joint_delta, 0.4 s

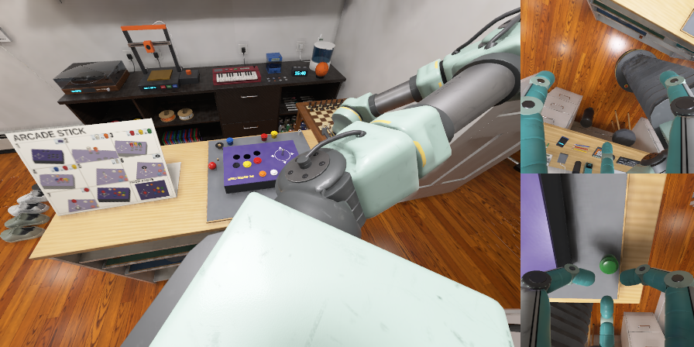R joints 55 133 -105 126 -107 50 -31, 32 -563 85, 1 0 -100, -99 -15 -1, 36, tips 0 -26 132, 22 13 133, -23 13 133. L joints 133 40 -94 97 -106 139 -80, 402 207 473, 0 0 -100, 0 -100 0, 142, tips 0 82 147, 71 -41 147, -71 -41 147. Torso joints 397. Base. Head -62 52. Camera 57 -68 605, 29 -55 -79, -89 -46 0

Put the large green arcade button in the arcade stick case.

R501497493499493497506501t500500500i500500500m500500500 L500501500501500500500500 B500500500 E501500
